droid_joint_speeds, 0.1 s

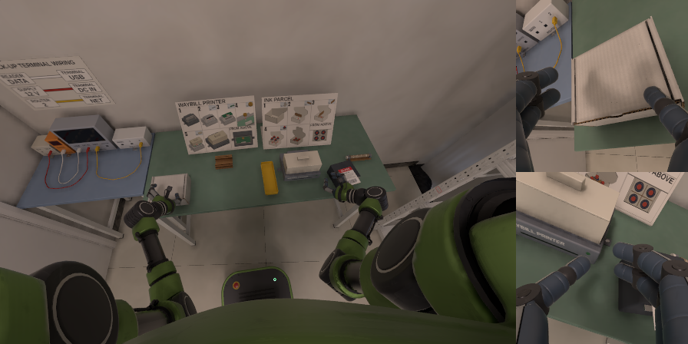R joints 47 0 83 52 -93 -9, 514 -417 138, 88 8 -48, 28 -89 37, 22, tips 0 -20 145, 12 19 147, -12 19 147. L joints 25 -9 101 32 -73 19, 538 356 153, 79 24 -56, -17 -79 -59, 84, tips 0 51 145, 12 -50 147, -12 -50 147. Torso joints 831. Base. Camera 100 -10 972, 51 -7 -86, -13 -99 0

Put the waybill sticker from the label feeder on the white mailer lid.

[0.17, 0.02, -0.07, -0.31, 0.15, -0.75, 0.82, 0.000, 0.000, 0.000, 0.000, 0.000, 0.000, 0.000, 0.000, 0.000, 0.00, 0.00, 0.00, 0.00, 0.00, 0.00, 0.33, 0.000, 0.000, 0.000, 0.000, 0.000, 0.000, 0.000, 0.000, 0.000, 0.000, 0.000, 0.000, 0.00]
